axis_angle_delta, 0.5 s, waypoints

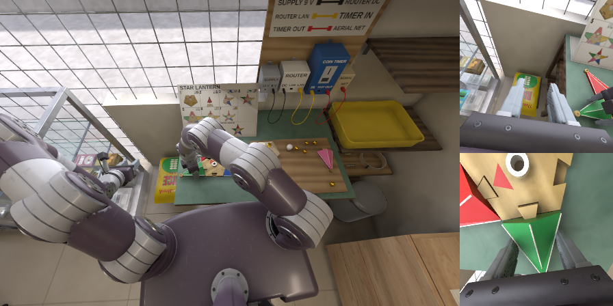R 425 105 28, 0 0 -100, -99 -17 0, 64. L 418 345 200, 78 -7 -62, -9 -100 0, 40. Base. Camera 9 -8 880, 50 -8 -86, -16 -99 0

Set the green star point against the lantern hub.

right position: 0.0 0.0 -1.0; gripper: 6.2
left position: 0.0 0.0 0.0
base: 0.0 0.0 0.0
